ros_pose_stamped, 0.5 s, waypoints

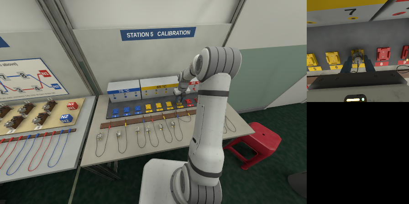R 603 0 42, 0 0 -100, 27 -96 0, 36. Base. Head 5 46. Camera 4 157 637, 69 6 -72, 9 -100 0
pose: {position: {x: 0.6026, y: -0.0003, z: 0.0424}, orientation: {x: 0.991, y: 0.136, z: 0.002, w: 0.001}}
gripper: {position: 0.0357}
base: {forward: 0.0000, left: 0.0000, turn_left: 0.000}
head: {pan: 0.089, tilt: 0.808}

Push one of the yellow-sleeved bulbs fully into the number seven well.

pose: {position: {x: 0.5985, y: -0.0016, z: 0.0783}, orientation: {x: 0.991, y: 0.136, z: 0.000, w: 0.001}}
base: {forward: 0.0000, left: 0.0000, turn_left: 0.001}
